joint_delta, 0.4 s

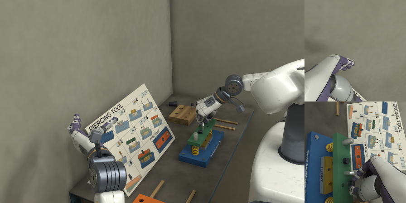R joints 47 107 -54 119 100 -38 -44, 443 -469 939, 30 -31 -90, 67 74 -4, 3, tips 14 34 124, 16 59 126, 7 44 64, -10 42 58, -22 41 52. L joints 46 26 -24 120 36 -49 113, 586 46 1196, 28 -95 13, -96 -28 2, 96, tips 15 12 123, 21 -106 124, 4 -106 125, -13 -107 122, -28 -104 102. Torso joints 616. Base. Camera 43 628 1632, 46 -77 -45, -87 -48 -6

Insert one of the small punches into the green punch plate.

R496496495498495506501497t500509497i501492498m500500500r500499500l500500500 L501499499499499500500500
